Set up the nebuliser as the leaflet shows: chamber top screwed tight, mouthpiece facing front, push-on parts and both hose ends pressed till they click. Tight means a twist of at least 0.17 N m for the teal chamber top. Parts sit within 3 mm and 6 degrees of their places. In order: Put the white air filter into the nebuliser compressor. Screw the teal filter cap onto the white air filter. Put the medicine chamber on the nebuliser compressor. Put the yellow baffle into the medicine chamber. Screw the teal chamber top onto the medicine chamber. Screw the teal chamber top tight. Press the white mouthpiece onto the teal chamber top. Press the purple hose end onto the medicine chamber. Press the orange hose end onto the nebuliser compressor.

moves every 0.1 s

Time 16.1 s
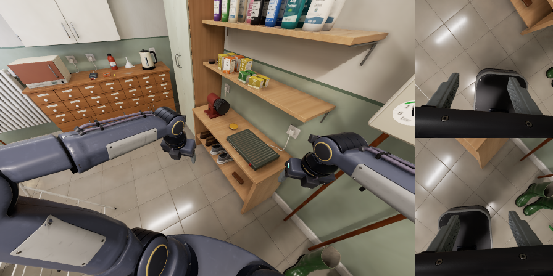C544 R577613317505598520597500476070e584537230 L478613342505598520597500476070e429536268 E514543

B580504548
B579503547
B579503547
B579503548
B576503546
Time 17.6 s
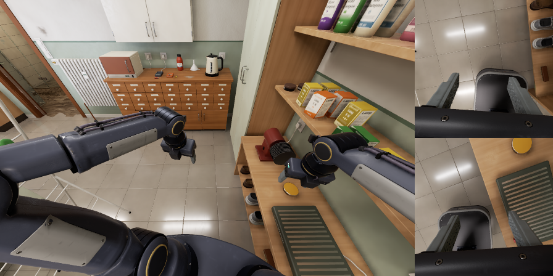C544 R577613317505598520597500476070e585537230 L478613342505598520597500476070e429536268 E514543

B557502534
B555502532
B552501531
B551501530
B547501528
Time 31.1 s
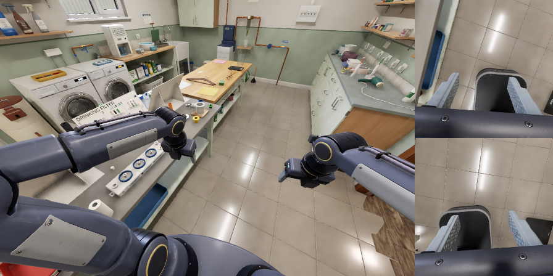C544 R577613317505598520597500476070e585537230 L478613342505598520597500476070e430536269 E514543

B521498566
B523499571
B524499575
B525499578
B526498583
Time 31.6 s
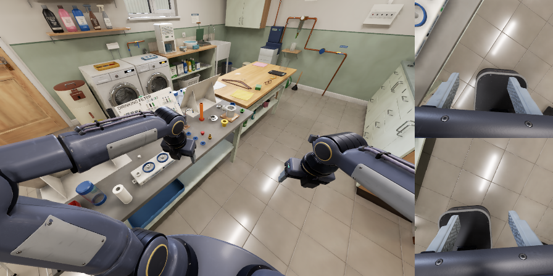C544 R577613317505598520597500476070e586537234 L478613342505598520597500476070e429536268 E514543

B527498585
B527498586
B528499587
B528499589
B528499588
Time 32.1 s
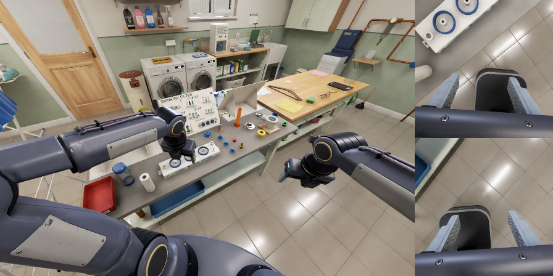C544 R577613317505598520597500476070e585537230 L478613342505598520597500476070e429536269 E514543

B528498589
B528498586
B527498583
B526499582
B525499581
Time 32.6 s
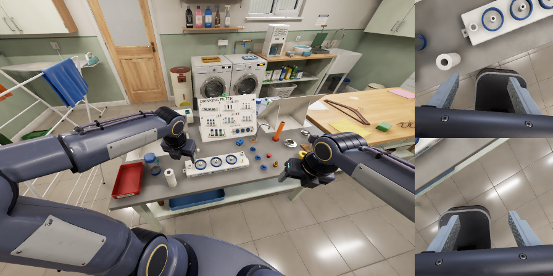C544 R577613317505598520597500476070e585537230 L478613342505598520597500476070e429536269 E514543

B524499575
B523498571
B521498565
B520498563
B518499556
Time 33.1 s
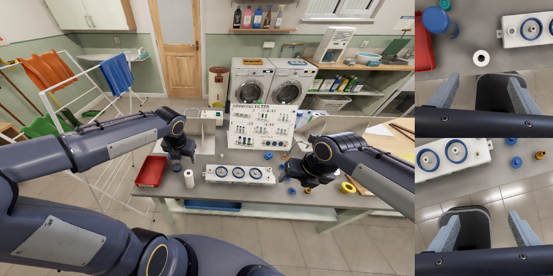C544 R577613317505598520597500476070e585537230 L478613342505598520597500476070e429536269 E514543

B516499550
B513499542
B512499537
B509499530
B508499524
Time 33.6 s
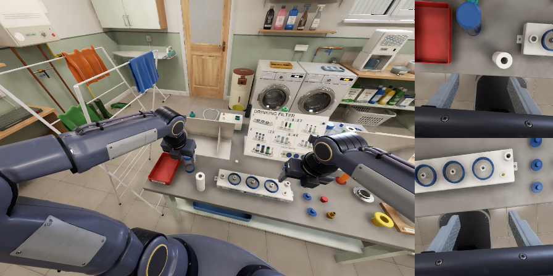C544 R577613317505598520597500476070e585537231 L478613342505598520597500476070e429536268 E514543

B505499517
B503500509
hold
hold
hold
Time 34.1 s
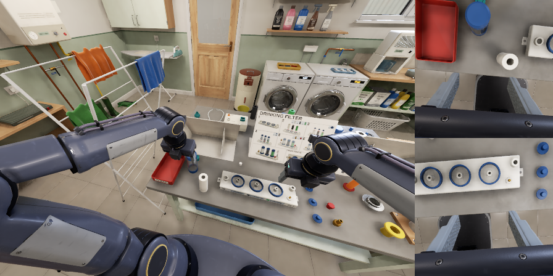C544 R577613317505598520597500476070e585537230 L478613342505598520597500476070e430536269 E514543

hold
R496507509500499500500 L502503511499499500497
R492515520499497500497 L504507524497498501494
R488523531497495499500 L505512538496497501500
R485527538497493499500 L506514546495497501490
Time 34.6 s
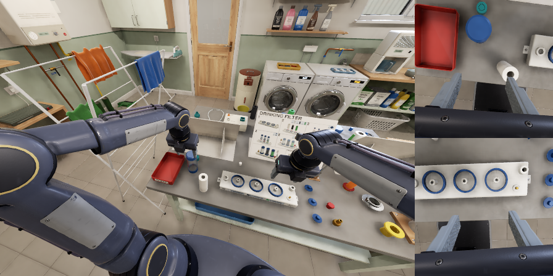C544 R574620326505598517598498481067e584536241 L480616353504599516598500479060e432536280 E514543

R483529540497491500500 L507515549495497501500
R484529539497490500485 L508515548495497501495
R484530539496489500500 L507517547495497501500
R484529539496489500491 L506519545496496501500
R484529540496489500500 L505525539496495501500
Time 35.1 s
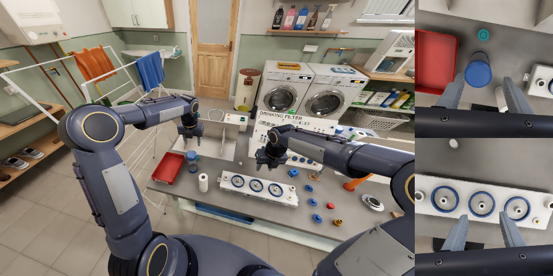C544 R565636347502599510600498500044e580540271 L483626378501600506599500485055e442544308 E514543

R484529540497489500500 L504531530496493501500
R484529539497489500500 L502537521497492500500
R484529539497490500500 L501539514498491500500
R484529539497490500500 L500539510499490500500
R484529538497490501500 L501535508499489500500
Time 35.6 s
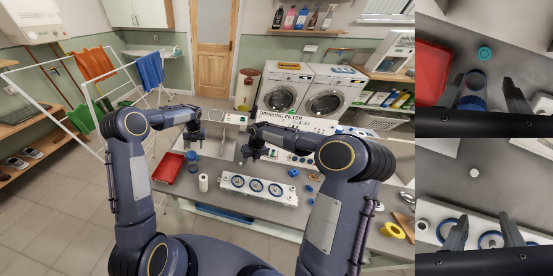C544 R557651368501600503598498519044e574554296 L484646387500600501600500501055e448555323 E514543

R485531536497491501500 L501532507499486500500
R488532532498493501500 L502529506500484500500
R492529520499495500500 L501526504501485500500
R496523510500497500500 L501525502501487500500
R499513503 L501523501500491500500
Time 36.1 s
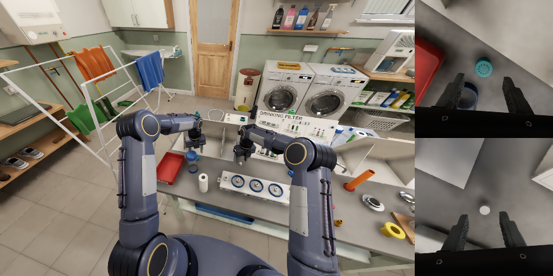C544 R552666380500600499596500529044e569571312 L484661390500600500596500526055e452562330 E514543

L501520501500494500500
L501512500
hold
hold
hold
R500506500 L499508499500499499500
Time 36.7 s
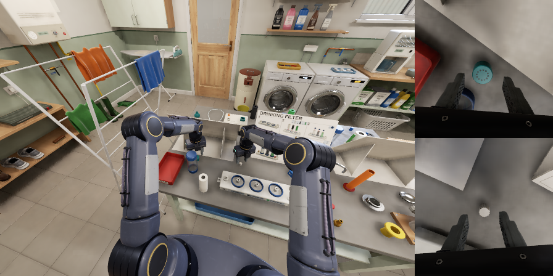C544 R552667380500600500596500529044e569572312 L485665391500600500595500530055e454564332 E514543

R500512500500499500500 L499516500
R500515500 L499521500e499513509
R500512500 L500518499e499512508
R500507499 L500511498
hold
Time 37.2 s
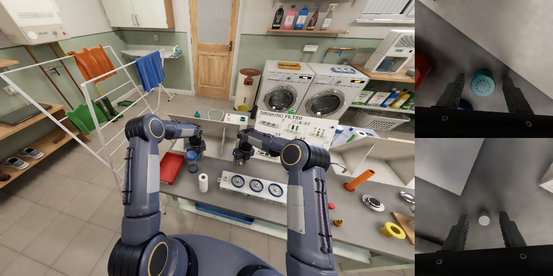C544 R552673380500600500596500530044e569575314 L484674391501600500595500531055e453569335 E514543

hold
R500499499500500500460 L500499499500500500460
R500500499500500500460 L500499500500500500460
R500500499500500500460 L500499500500500500460
L500499499
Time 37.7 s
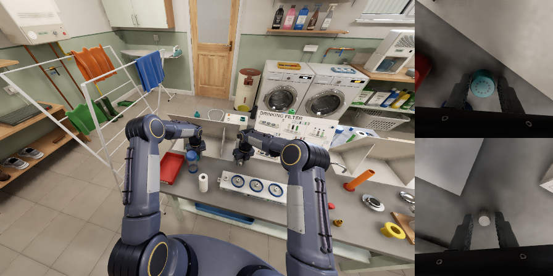C544 R552673380500600500596500530024e569575314 L484674391501600500595500531033e453569335 E514543

R500499499500500500469 L500499498500500500460
hold
hold
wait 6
R501485499 L500487499501501500500
R501469497501501500500 L500476499501502501500
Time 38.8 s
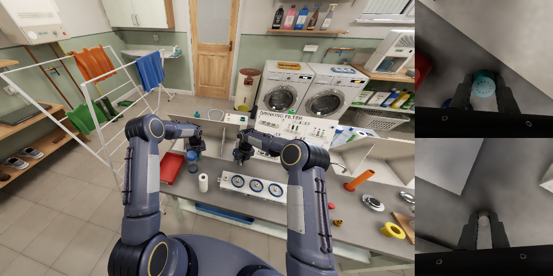C544 R552671380500600499596500530017e569574313 L484672390501600500595499530032e453568334 E514543

R504455488502504500500 L501468499500503501500
R508452478503507500500 L500469499500503500500
R512456469503509499500 L500469498500505500500
R514460461503510499500 L500468497500509500500
R515465457503510500500 L500469495500513500500
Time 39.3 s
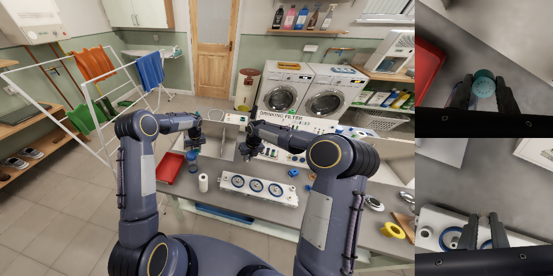C544 R556649369501600505598498518017e573555297 L484656390500600500598500522032e451561329 E514543

R517466455504511500500 L499468494500516500500
R517467455504512500500 L499466492501516501500
R516466455504512500500 L499462491502514501500
R516466454504512500500 L500457489502512500500
R517466454504511500500 L500453486503511499500
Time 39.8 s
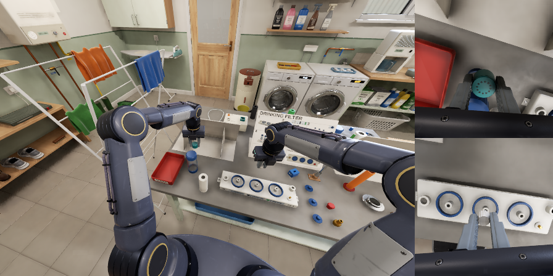C544 R565631346503599513600498496017e579539269 L484637387500600503600500496032e447553320 E514543

R516467455504511500500 L498455478504509499500
R517467456504510501500 L495460468505507500500
R516467456504509501500 L493468458505506500500
R515468457503508501500 L491476452505505499500
R512474465502506500500 L490482449505503499500
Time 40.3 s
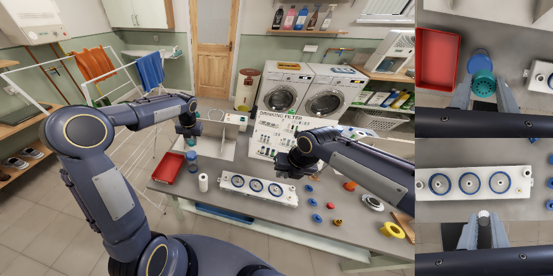C544 R573615324504598520598500479017e584536238 L481619370502599511598500483032e439541299 E514543

R509481475 L490483448505503499500
R505490487500502500500 L491483449504503499500
L491484453504503499500
L492487460503503499500
L494491471502502499500
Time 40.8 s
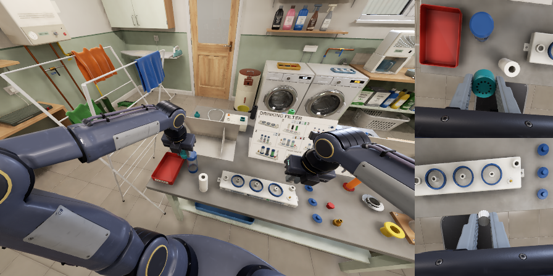C544 R576610317505598521597501476017e585537229 L477611345504598520597500477032e430536271 E514543

L497495485
hold
hold
hold
B500500501
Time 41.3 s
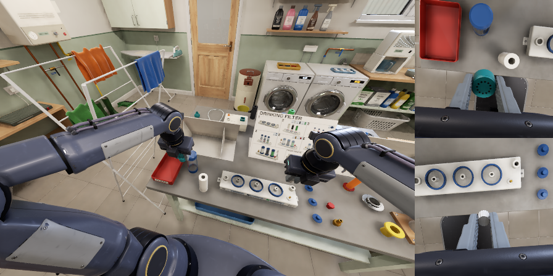C544 R576610317505598521597501476017e585537229 L476610342505598520597500477032e429536267 E514543

B500501504
B499502510
B498504517
B497505525
B496507532
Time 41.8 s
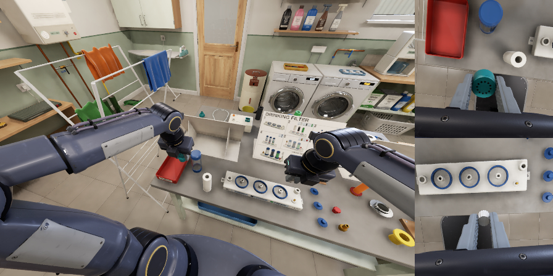C544 R576610317505598521597501476017e585537229 L476610342505598520597500477032e429536267 E514543

B495508540
B494510546
B493511553
B492513559
B492513563
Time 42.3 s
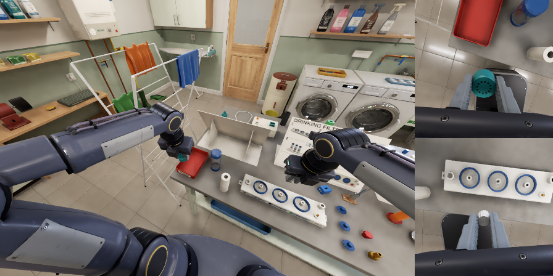C544 R576610317505598521597501476017e585537229 L476610342505598520597500477032e429536267 E514543

B491514570
B490515574
B490516577
B489517582
B489517585
